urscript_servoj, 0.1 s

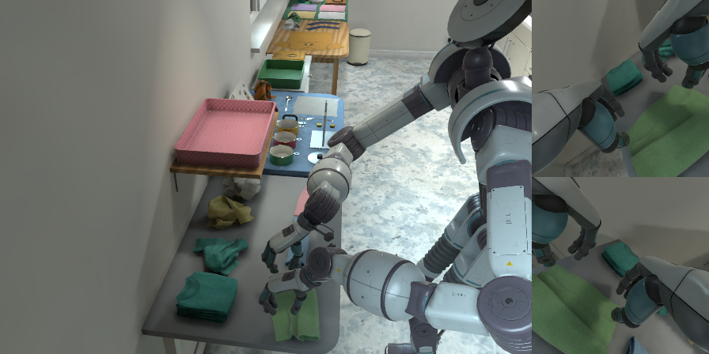R joints 62 8 -80 99 14 -82 67, 571 242 840, 2 0 -100, 96 29 2, 32, tips 21 32 154, 30 85 155, 5 84 155. L joints 26 74 -41 118 31 -46 52, 550 402 840, 1 1 -100, -100 6 -1, 38, tips 21 -29 153, 30 -87 155, 6 -86 155. Torso joints 535. Base. Camera 456 1285 1892, 13 -82 -56, -99 -15 -1
servoj([1.0796, 0.1475, -1.4050, 1.7229, 0.2363, -1.4395, 1.1725]) # right
rq_move(186) # right
set_thumb([0.021, 0.032, 0.154]) # right
set_index([0.030, 0.085, 0.155]) # right
set_middle([0.005, 0.084, 0.155]) # right
servoj([0.4539, 1.2988, -0.7155, 2.0530, 0.5444, -0.7950, 0.9061]) # left
rq_move(174) # left
set_thumb([0.021, -0.029, 0.153]) # left
set_index([0.030, -0.087, 0.155]) # left
set_middle([0.006, -0.086, 0.155]) # left
set_torso([0.535])
set_base([0.000, 0.000, 0.0000])

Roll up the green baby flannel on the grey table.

servoj([1.0778, 0.1471, -1.4122, 1.6947, 0.2310, -1.3935, 1.1511]) # right
rq_move(176) # right
set_thumb([0.021, 0.029, 0.154]) # right
set_index([0.030, 0.087, 0.155]) # right
set_middle([0.005, 0.086, 0.155]) # right
servoj([0.4364, 1.2779, -0.7110, 2.0373, 0.5000, -0.7966, 0.9416]) # left
rq_move(173) # left
set_thumb([0.021, -0.028, 0.153]) # left
set_middle([0.006, -0.087, 0.155]) # left
